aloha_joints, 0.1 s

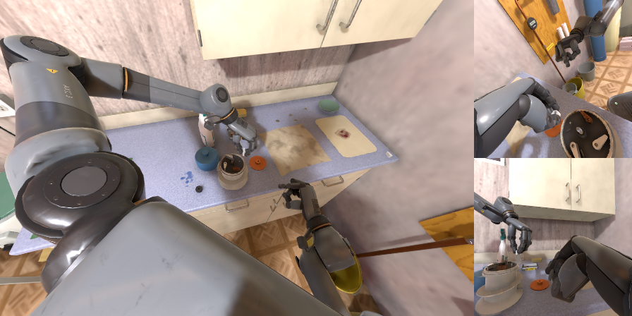R joints -18 34 -44 123 -16 -3 65, 404 18 139, 26 79 -55, 82 12 56, 0, tips 24 44 80, 23 47 124, 6 44 75, -13 40 67. L joints 76 90 -102 107 -40 41 108, 457 204 167, -11 -3 -99, -30 95 0, 4, tips 17 -36 124, 25 -59 124, 6 -56 124, -14 -43 56. Torso joints 781. Base. Head 30 54. Camera 114 37 646, 51 29 -81, 50 -87 0
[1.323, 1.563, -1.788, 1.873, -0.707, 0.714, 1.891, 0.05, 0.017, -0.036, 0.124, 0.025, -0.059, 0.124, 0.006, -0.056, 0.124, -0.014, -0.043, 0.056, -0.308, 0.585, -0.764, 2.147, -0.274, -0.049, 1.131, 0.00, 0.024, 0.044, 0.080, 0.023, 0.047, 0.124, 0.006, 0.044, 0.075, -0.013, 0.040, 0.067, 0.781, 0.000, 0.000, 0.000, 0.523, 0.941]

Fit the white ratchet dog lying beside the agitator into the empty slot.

[1.313, 1.566, -1.789, 1.878, -0.707, 0.705, 1.883, 0.00, 0.018, -0.048, 0.120, 0.024, -0.051, 0.122, 0.006, -0.052, 0.122, -0.013, -0.042, 0.056, -0.307, 0.585, -0.764, 2.147, -0.274, -0.049, 1.131, 0.00, 0.024, 0.044, 0.080, 0.024, 0.048, 0.124, 0.006, 0.043, 0.075, -0.013, 0.040, 0.067, 0.781, 0.000, 0.000, 0.000, 0.523, 0.941]
